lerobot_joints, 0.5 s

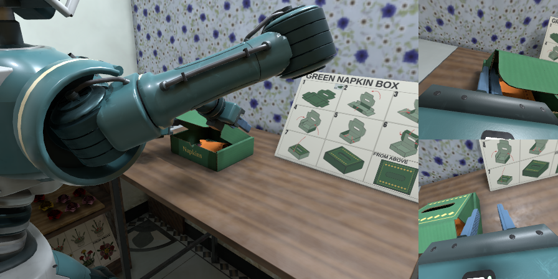R joints 117 39 -121 130 41 -73 106, 497 -142 151, 81 -2 -59, -2 -100 1, 40. L joints 89 35 -122 127 -12 -92 114, 504 117 107, 99 -3 -14, -3 -100 -2, 2. Torso joints 330. Base. Camera -130 -625 421, 67 64 -37, 69 -73 -1
{"right_j1.pos": 116.9, "right_j2.pos": 38.8, "right_j3.pos": -121.3, "right_j4.pos": 130.0, "right_j5.pos": 40.9, "right_j6.pos": -73.0, "right_j7.pos": 106.2, "right_grip.pos": 37, "left_j1.pos": 88.6, "left_j2.pos": 34.8, "left_j3.pos": -121.5, "left_j4.pos": 126.9, "left_j5.pos": -11.8, "left_j6.pos": -91.7, "left_j7.pos": 114.2, "left_grip.pos": 2, "t1.pos": 330.3, "forward.pos": 0.0, "left.pos": 0.0, "turn_left.pos": 0.0}

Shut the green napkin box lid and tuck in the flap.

{"right_j1.pos": 120.8, "right_j2.pos": 30.4, "right_j3.pos": -116.3, "right_j4.pos": 106.9, "right_j5.pos": 78.3, "right_j6.pos": -68.1, "right_j7.pos": 79.9, "right_grip.pos": 37, "left_j1.pos": 88.6, "left_j2.pos": 34.9, "left_j3.pos": -121.4, "left_j4.pos": 127.0, "left_j5.pos": -11.6, "left_j6.pos": -91.7, "left_j7.pos": 114.3, "left_grip.pos": 0, "t1.pos": 330.0, "forward.pos": 0.0, "left.pos": 0.0, "turn_left.pos": 0.0}
